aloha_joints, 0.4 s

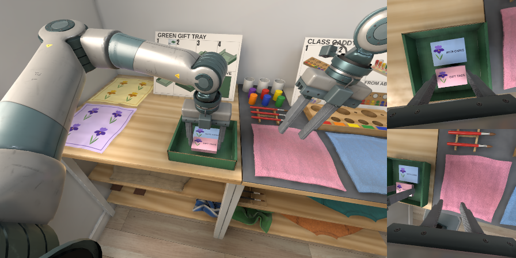R joints 104 37 -85 106 -70 90 -119, 552 -122 131, -4 20 -98, 17 -97 -20, 50. L joints 106 34 -97 125 -85 85 -80, 501 122 43, 12 2 -99, 17 -98 0, 84. Torso joints 498. Base. Head 20 42. Camera 134 28 450, 70 25 -67, 34 -94 0
[1.847, 0.590, -1.700, 2.177, -1.491, 1.486, -1.393, 0.66, 1.812, 0.653, -1.484, 1.855, -1.214, 1.563, -2.073, 0.39, 0.498, 0.000, 0.000, 0.000, 0.349, 0.734]

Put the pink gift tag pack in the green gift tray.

[1.807, 0.591, -1.720, 2.189, -1.542, 1.467, -1.378, 0.62, 1.813, 0.653, -1.484, 1.855, -1.214, 1.563, -2.073, 0.39, 0.498, 0.000, 0.000, 0.000, 0.349, 0.732]
